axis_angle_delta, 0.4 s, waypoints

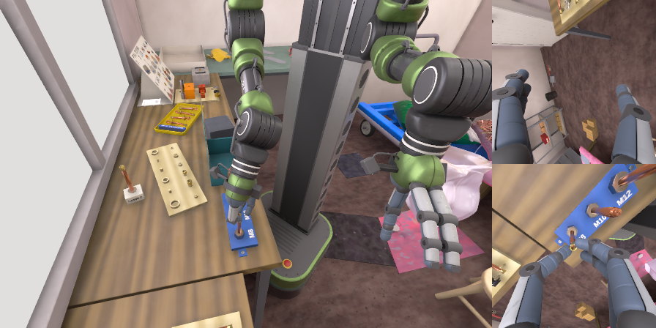R 427 78 119, -6 -6 -100, -97 -22 7, 8, tips 0 -12 146, 12 10 145, -12 16 146. L 380 389 272, 62 35 -71, -61 -35 -71, 126, tips 0 75 145, 12 -74 147, -12 -74 147. Base. Camera 697 317 601, -58 -49 -65, -65 76 1

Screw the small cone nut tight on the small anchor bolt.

right position: 0.0 0.0 0.0; gripper: 0.0; thumb: 0.0 0.8 -0.3; index: 0.0 -0.5 -0.2; middle: 0.0 0.0 0.0
left position: -0.1 0.0 0.0; rotation: -0.59 0.75 -0.31 0.4
base: 0.0 0.0 0.0
